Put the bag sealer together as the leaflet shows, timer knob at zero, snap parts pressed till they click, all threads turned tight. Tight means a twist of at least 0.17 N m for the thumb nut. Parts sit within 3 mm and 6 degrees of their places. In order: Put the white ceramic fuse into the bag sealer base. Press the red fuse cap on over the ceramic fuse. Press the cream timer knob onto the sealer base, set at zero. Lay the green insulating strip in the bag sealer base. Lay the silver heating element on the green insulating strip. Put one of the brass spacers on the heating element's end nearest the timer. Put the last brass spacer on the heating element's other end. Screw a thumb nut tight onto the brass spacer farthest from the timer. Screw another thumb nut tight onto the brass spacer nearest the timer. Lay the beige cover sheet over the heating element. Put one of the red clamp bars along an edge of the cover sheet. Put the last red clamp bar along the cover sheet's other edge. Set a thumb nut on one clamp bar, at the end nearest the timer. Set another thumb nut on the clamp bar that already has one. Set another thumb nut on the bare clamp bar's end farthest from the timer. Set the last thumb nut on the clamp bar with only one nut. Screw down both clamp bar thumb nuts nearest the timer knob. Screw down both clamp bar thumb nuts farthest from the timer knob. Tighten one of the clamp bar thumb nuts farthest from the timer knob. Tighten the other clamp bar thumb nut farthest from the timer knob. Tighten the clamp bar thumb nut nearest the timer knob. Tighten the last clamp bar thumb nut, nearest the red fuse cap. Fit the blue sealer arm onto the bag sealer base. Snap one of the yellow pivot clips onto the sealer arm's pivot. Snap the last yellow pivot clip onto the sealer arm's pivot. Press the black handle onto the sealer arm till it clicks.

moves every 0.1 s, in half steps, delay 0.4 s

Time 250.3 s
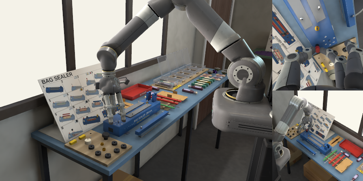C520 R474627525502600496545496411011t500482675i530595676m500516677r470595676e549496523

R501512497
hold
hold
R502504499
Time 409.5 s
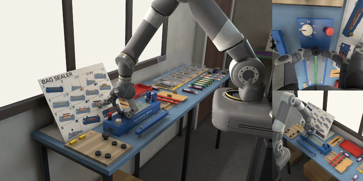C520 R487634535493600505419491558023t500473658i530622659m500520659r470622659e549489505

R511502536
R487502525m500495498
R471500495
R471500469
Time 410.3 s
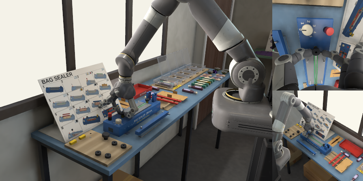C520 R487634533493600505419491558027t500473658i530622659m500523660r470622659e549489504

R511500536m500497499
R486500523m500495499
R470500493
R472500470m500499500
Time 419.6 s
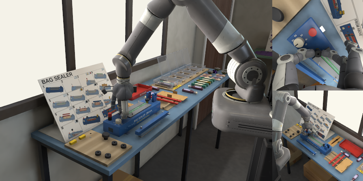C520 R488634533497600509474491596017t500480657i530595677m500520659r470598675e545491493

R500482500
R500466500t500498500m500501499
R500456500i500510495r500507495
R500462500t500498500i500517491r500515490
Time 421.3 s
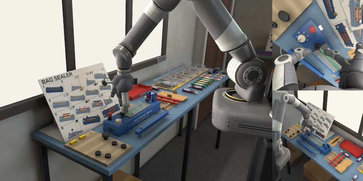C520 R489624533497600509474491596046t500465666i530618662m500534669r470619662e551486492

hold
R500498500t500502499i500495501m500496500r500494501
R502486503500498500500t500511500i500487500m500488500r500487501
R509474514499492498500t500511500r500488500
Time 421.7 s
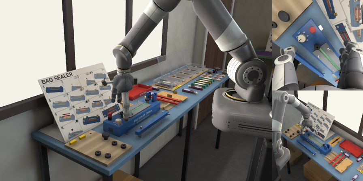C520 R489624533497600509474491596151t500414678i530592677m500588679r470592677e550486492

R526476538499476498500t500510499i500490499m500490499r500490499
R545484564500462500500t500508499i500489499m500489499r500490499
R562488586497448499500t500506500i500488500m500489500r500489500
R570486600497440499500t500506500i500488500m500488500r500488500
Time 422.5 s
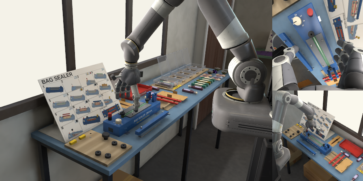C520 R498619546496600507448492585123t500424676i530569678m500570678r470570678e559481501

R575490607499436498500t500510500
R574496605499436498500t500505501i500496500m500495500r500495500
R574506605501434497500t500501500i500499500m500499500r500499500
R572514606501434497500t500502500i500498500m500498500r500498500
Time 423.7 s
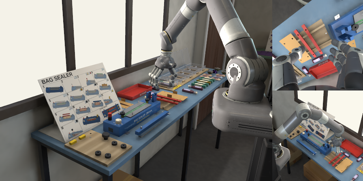C520 R548621619496600497414495449087t500444676i530555678m500554678r470554678e586493551

R516548525504484500500
R504538507
R499524498
R499510498500500500500
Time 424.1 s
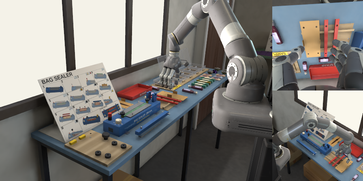C520 R562628638498600496441496419089t500442676i530555678m500555678r470555678e593505564

hold
hold
hold
R500506500
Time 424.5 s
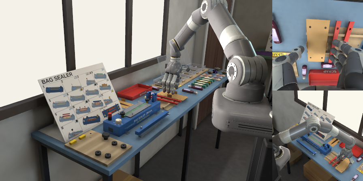C520 R563635640498600497445497417089t500442676i530555678m500555678r470555678e593509566

R503514501
R501522502
R500524500
R500522500
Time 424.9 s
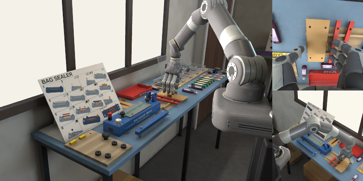C520 R563635640498600497445497417089t500442676i530555678m500555678r470555678e593509566

R500516500
R500508500
hold
hold
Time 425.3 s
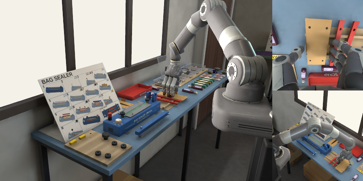C520 R563640640498600497445497417089t500442676i530555678m500555678r470555678e592512568

Rt500505500i500495500m500495500r500495500
hold
Ri500495500m500495500r500495500
Rt500500499i500499500m500499500r500499500
Rt500509499i500495500m500495500r500495500
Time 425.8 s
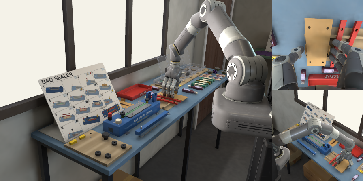C520 R563641640498600497445497417089t500443676i530555678m500555678r470555678e592512569

Rt500522497i500489499m500488499r500489499
Rt500530494i500484498m500483498r500484498
Rt500521497i500490499m500486499r500490499
Rt500515498i500493500m500480499r500494500
Rt500506500i500501501m500481499r500501501
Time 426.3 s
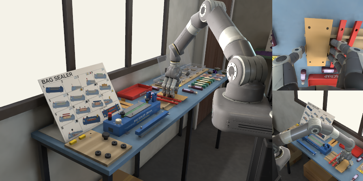C520 R563641640498600497445497417080t500447676i530550678m500550678r470550678e592512569

Rt500503500i500503501m500483499r500503501
Rt500502500i500505501m500485499r500505501
Rt500502500i500505501m500487500
Rt500502500r500504500
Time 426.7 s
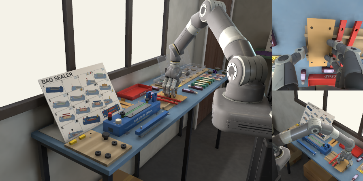C520 R563641640498600497445497417076t500456675i530536677m500556678r470536677e592512569

Rt500502500i500503500m500490500
hold
Rt500503500r500502500
R500494500t500503500i500501500
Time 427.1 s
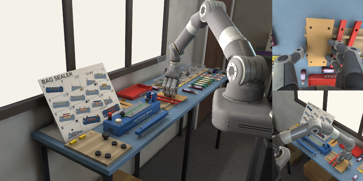C520 R563641640498600497445497417077t500452676i530540678m500553678r470540678e592512569

R500482500i500501500e495488492
R500464500m500492499e495478484
R499444498
R501442497
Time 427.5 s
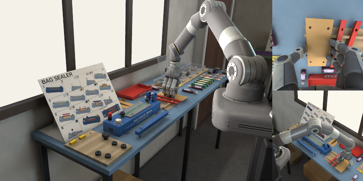C520 R563641640498600497445497417078t500450676i530543678m500551678r470543678e592512569

R499458498t500503500m500493500
R499478498
R500490500
hold
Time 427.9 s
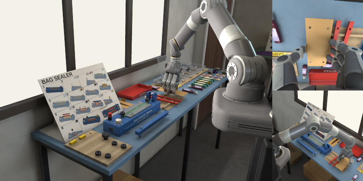C520 R563632640498600498445497417078t500450676i530544678m500551678r470543678e592508566

R500500500
hold
R498492497500502500500
R496478493500504500500
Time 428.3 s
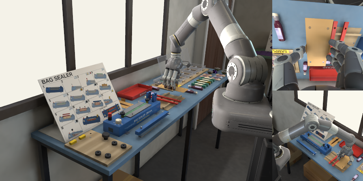C520 R563627640498600497445497417078t500449676i530544678m500551679r470543678e593505564

R483468477500512500500
R463470450500528500500
R445472424500542500500
R434468407500550500500
R431466402499552498500
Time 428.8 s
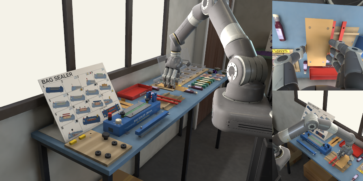C520 R562625638498600497443497418078t500449676i530544678m500551679r470543678e592503563

R429466398499554498500
R429470398499556498500
R428476397498556501500
R428486397498556501500
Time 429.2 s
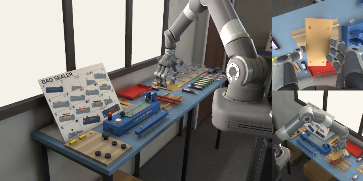C520 R550618621497600499419497441078t500449676i530544678m500551679r470543678e587493551

R428496397499556498500
R424504394499556498500
R424508394498556501500
R426510398498556501500
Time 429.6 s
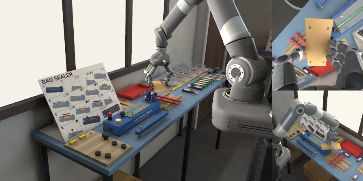C520 R532612596497600500401497486078t500449676i530544678m500551679r470543678e578482531

R429510398498556501500
R437522412500548500500
R454538435500534500500
R474548462498520501500
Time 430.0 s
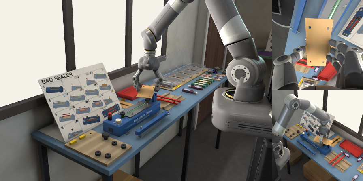C520 R515613573497600501404497529078t500449676i530544678m500551679r470543678e570480519

R490544485498508501500
R501530497
R500512500
R500502500
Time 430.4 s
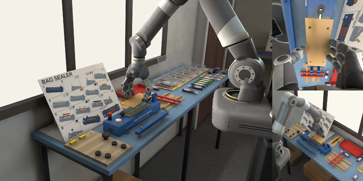C520 R505619558498600502415497553078t500449676i530544678m500551679r470543678e563481513

hold
hold
hold
R501504502
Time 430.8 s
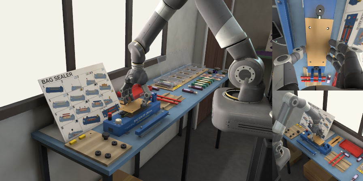C520 R504625557498600501416497555078t500449676i530544678m500551679r470543678e559484514

R501510502501502502500
R500516500
R500518500
R500518500
R500514500
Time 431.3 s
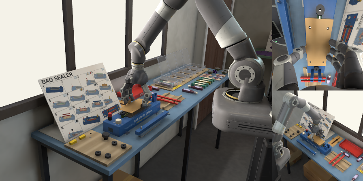C520 R505626557497600501416497555078t500449676i530544678m500551679r470543678e559484515

hold
R500500500
hold
hold
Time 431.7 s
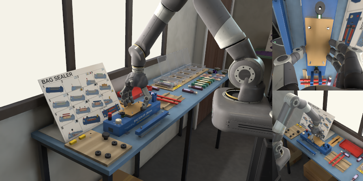C520 R505630557497600501417497555078t500449676i530544678m500551679r470543678e557486516

R500500500t500502500m500497500
Rt500500499m500499500
Rt500498500i500502500m500501500r500502500
R500498500t500497500i500503500m500503500r500503500
R500488500t500496500i500505500m500504500r500505500
R501476502502502499500t500504499i500495500m500496499r500496500
R509466511502508499500t500512499i500488500m500489499r500488500
R521462522500518500500t500512500m500488500
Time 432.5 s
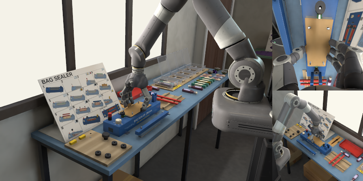C520 R505630557497600502417496555081t500448676i530544678m500552679r470544678e557486516

R539464546500536500500t500512500i500488500m500488500r500488500
R556470566500552500500t500512500i500488500m500488500r500488500
R565472577500564500500t500512500i500488500m500488500r500488500
R571472583501570502500t500512500i500495500m500488500r500495500
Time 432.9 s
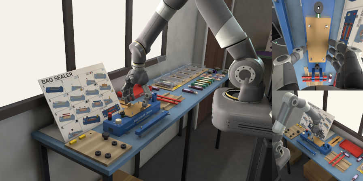C520 R506624559497600503419496559071t500453676i530539678m500547678r470539678e559484514

R574478588503570501500t500512500i500495500m500488500r500495500
R576486589502572499500t500505498i500496499m500497499r500497499
R574502591502572499500t500516494i500488497m500492497r500488497
R573516589502572499500t500502500i500499500m500499500r500499500
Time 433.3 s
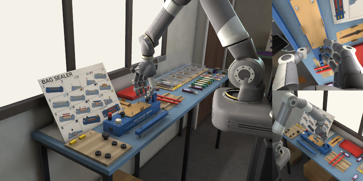C520 R518617574498600504451496587043t500466676i530525678m500532678r470525678e565481515

R572522587502570499500t500511497i500496499m500493499r500496499
R570524584502566499500t500496503i500504502m500501502r500504502
R560534569504556500500t500502500i500499500m500499500r500499500
R544546550504542500500t500495503i500503501m500501501r500503501
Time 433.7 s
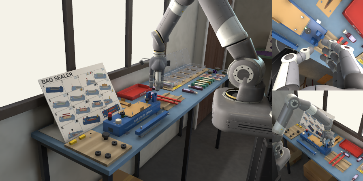C520 R535616594500600505504495600021t500479673i530518677m500523676r470518676e566482520

R523560528502522499500
R509570511502508499500
R500558500
R501536497
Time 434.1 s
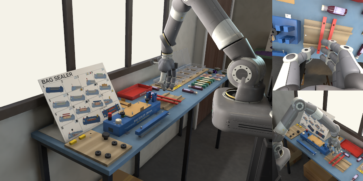C520 R549623610503600506549494587019t500480674i530519678m500522677r470519677e561490530

R499516498
R499506498
R499502498
hold
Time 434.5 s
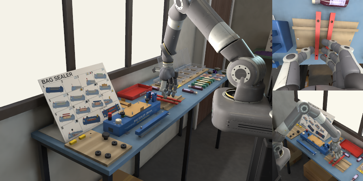C520 R551636613504600505555493583022t500477676i530521678m500522678r470521678e557498538

R500500500
hold
hold
R501508502
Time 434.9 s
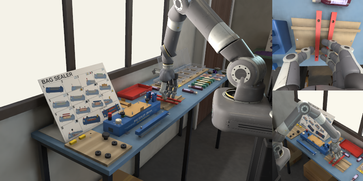C520 R551637613504600506555493583022t500477676i530521678m500522678r470521678e557499538

R499518503
R499522503
R500518500
R500510496
R496502490
